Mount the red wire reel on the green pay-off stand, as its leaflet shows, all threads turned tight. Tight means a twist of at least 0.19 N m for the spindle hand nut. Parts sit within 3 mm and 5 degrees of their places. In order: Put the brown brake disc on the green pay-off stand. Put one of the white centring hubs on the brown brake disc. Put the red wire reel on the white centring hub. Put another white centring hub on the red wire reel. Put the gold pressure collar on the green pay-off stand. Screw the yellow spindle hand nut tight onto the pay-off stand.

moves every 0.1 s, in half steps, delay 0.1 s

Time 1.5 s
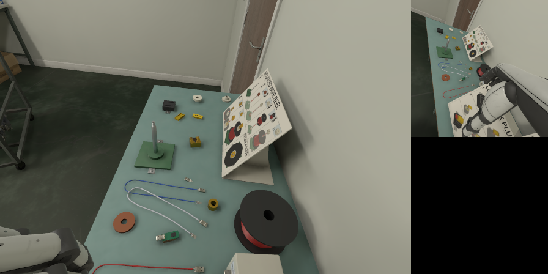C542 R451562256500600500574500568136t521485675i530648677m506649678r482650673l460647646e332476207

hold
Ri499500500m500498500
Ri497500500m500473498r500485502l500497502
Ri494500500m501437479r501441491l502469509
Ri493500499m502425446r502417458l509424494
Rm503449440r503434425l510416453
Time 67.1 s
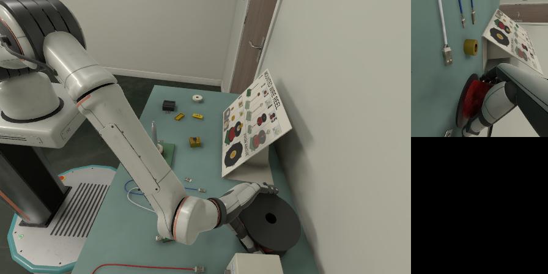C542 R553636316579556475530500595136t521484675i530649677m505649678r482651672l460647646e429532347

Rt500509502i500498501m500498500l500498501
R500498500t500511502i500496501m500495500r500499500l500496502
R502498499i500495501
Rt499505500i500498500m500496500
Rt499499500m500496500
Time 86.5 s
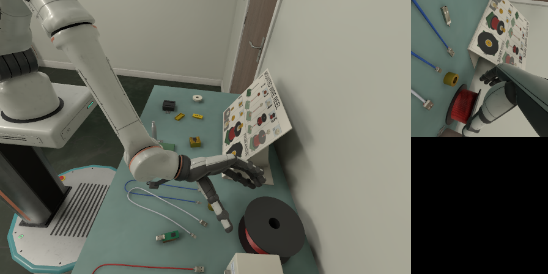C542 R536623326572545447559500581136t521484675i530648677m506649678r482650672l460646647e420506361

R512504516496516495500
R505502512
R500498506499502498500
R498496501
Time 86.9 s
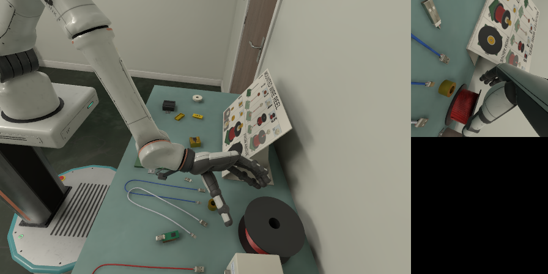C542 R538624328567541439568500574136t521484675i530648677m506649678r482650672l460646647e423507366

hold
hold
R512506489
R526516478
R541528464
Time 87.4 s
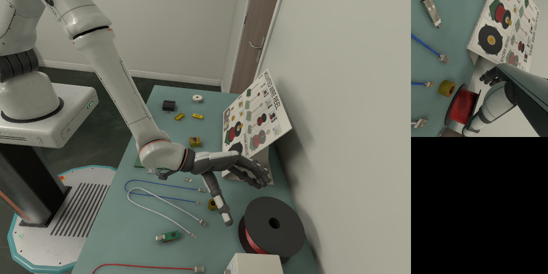C542 R539624327567541438567500574136t521484675i530648677m506649678r482650672l460646647e424508365

R550532454
R551530449
R545526455
R535520467
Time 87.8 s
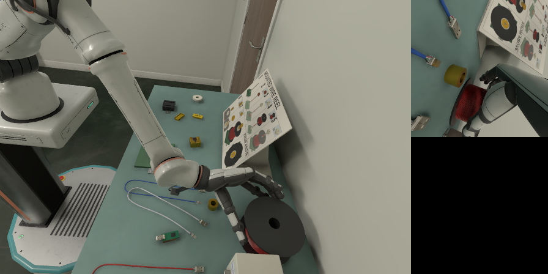C542 R550631318567541438568500574136t521484675i530648677m506649678r482650672l460646647e430518360

R521514479r500498501
R508504488
hold
hold
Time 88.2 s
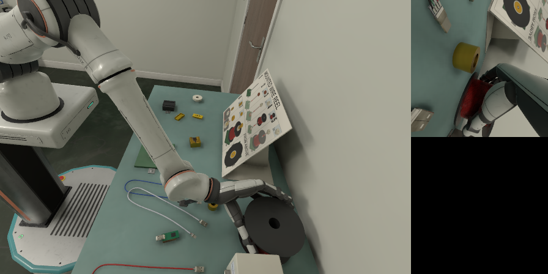C542 R556635313567541439567500574136t521484675i530648677m506649678r482651672l460646647e432525357

Rr501497501
R500498500t500505502i500498501m500497500r500498501l500498501
R500498500500502497500t500506501i500496501m500495500l500496502
Rt500505501i500495501m500495500l500495502
R499498498t500505501i500498500m500495500l500495503
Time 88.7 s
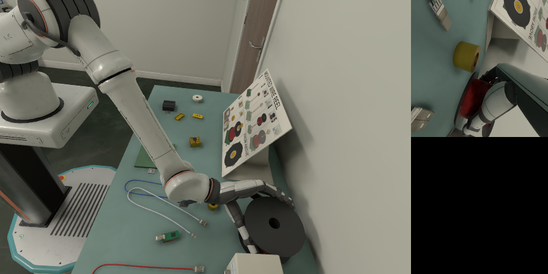C542 R556635313567541438568500574136t521488676i529644678m506646678r482651672l461641649e433525357

Rt501500501i500505499m500495500r500498500l500494503
Ri500508498m500495500
Rm500495500l500499501
Rm500495500l500499501
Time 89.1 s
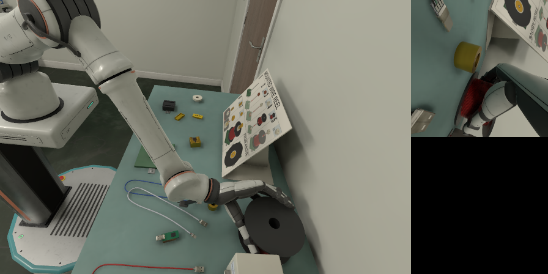C542 R556635312567540438568500573131t522489676i529643679m506639678r482652672l461633653e433526357

Rm500495500l500496501
R500498500m500495500
Rm500495500l500496502
Rm500495500l500492501
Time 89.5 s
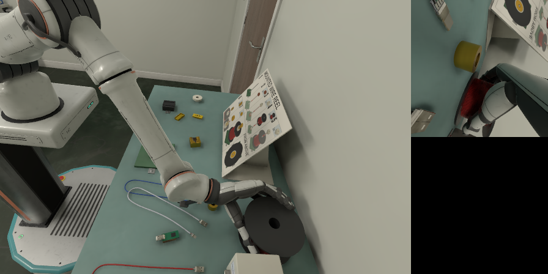C542 R556635312567540438568500573130t522488676i529647678m506633678r482651672l461629654e433526357

Rt500505501i500497501m500499500r500498501l500502499
Rt500516504i500491503m500497500r500496501l499510497
R499498498t500526504i500486503m500494499r500495501
Rt500527504i500487503m500492500
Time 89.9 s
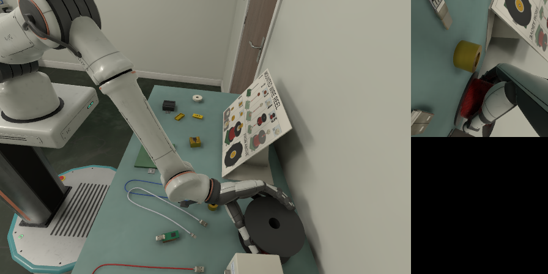C542 R556635312567540438568500573123t522492678i529643679m506631678r482651672l461631653e433526357

Rt500524503m500490500r500493502
Rm500489500r500491502
Ri500493501
Rr501492502
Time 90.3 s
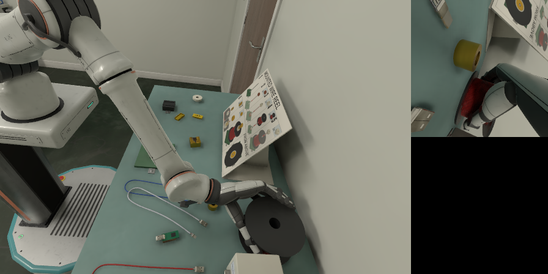C542 R556635312567540438568500573116t522497678i529636681m505632678r482651672l460635652e433526357

Rr501492502
R497496500
R496492501
R497484503
R498474504
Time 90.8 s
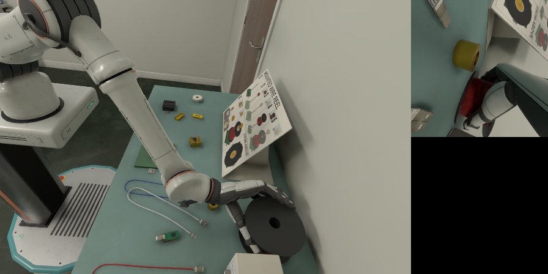C542 R556635312567541438568500573114t523497679i530634681m506632678r482651672l460635652e433525358

R499464508t497522503i499496501
R501460510t493522502
R499464508t489522502
R498470504
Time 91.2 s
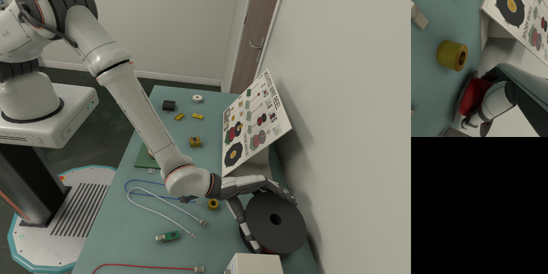C542 R556630313567540438568500573115t528497679i530636681m506631678r482649672l460635652e431522359

Rt488521501i499493501r501493502
hold
hold
hold
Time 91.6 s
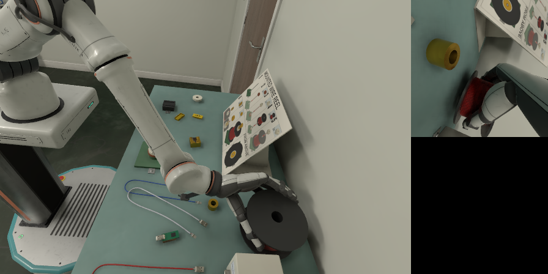C542 R556628314567540438568499573113t525497678i530633681m506631678r482650672l460635652e431520359

hold
Rt489521502i500496501m501490499r502493502
hold
hold
hold
